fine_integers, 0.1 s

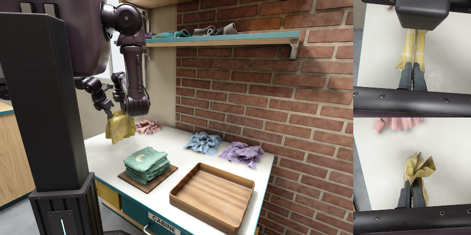R 428 -117 212, 18 -2 -98, -65 -76 -10, 3. L 352 -53 209, 42 -22 -88, -64 -76 -11, 3. Base. Camera -656 -317 530, 94 -11 -32, -11 -99 1
42784,-11684,21193,-28929,10817,-2787,255,35236,-5268,20944,27996,-10625,7399,271,0,0,0

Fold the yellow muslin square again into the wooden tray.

42789,-11711,21188,-28928,10816,-2803,325,35216,-5272,20946,28009,-10613,7342,329,1,22,-2
